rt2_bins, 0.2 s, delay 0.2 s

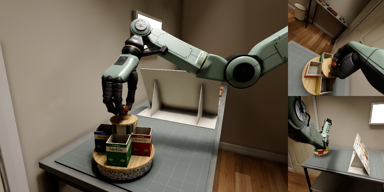R 557 485 199, 1 0 -100, -29 96 0, 29, tips 19 32 149, 31 80 150, 8 80 150, -14 48 80. Base. Camera 123 780 375, 73 -64 -26, -66 -75 0

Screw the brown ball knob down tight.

0 128 128 128 128 127 119 232 128 127 128 128 129 128 128 127 128 128 128 128 128 128 128
